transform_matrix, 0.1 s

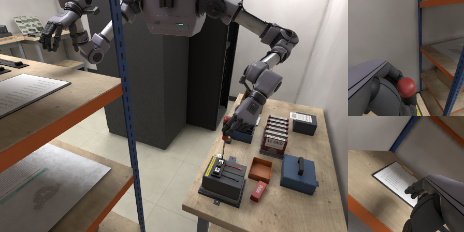R 536 -223 543, 26 -1 -97, 96 5 26, 96, tips 15 -12 123, 26 105 124, 5 106 125, -16 106 122, -40 102 103. L 436 396 288, 1 -48 -88, -100 4 -3, 24, tips 15 -26 124, 22 -66 125, 5 -65 125, -12 -43 56, -28 -41 51. Base. Camera 1144 476 755, -79 -33 -52, -39 92 0
right matrix: -0.049 0.965 0.258 0.536 0.998 0.054 -0.014 -0.223 -0.028 0.257 -0.966 0.543; gripper: 0.096; thumb: 0.015 -0.012 0.123; index: 0.026 0.105 0.124; middle: 0.005 0.106 0.125; ring: -0.016 0.106 0.122; little: -0.040 0.102 0.103
left matrix: -0.046 -0.999 0.005 0.436 -0.876 0.038 -0.480 0.396 0.479 -0.027 -0.877 0.288; gripper: 0.024; thumb: 0.015 -0.026 0.124; index: 0.022 -0.066 0.125; middle: 0.005 -0.065 0.125; ring: -0.012 -0.043 0.056; little: -0.028 -0.041 0.051
base: 0.000 0.000 0.000

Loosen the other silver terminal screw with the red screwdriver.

right matrix: -0.049 0.965 0.257 0.536 0.998 0.055 -0.014 -0.224 -0.028 0.256 -0.966 0.543
left matrix: -0.336 -0.929 -0.155 0.438 -0.811 0.369 -0.454 0.396 0.479 -0.027 -0.877 0.289; gripper: 0.009; thumb: 0.020 -0.064 0.107; index: 0.020 -0.045 0.117; middle: 0.005 -0.048 0.118; little: -0.028 -0.041 0.050
